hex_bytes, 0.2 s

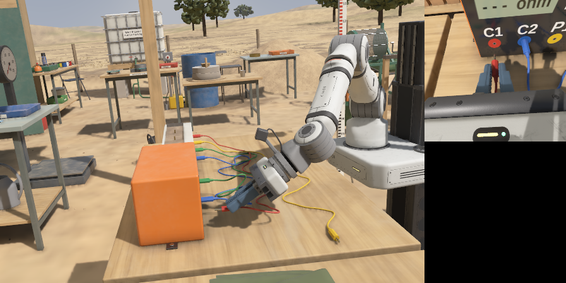R 17 372 794, -83 56 -7, -9 -1 100, 12. Camera 431, -2 27 96, 100 8 0

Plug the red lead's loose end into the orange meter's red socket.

86C80B8A1800800800FF8
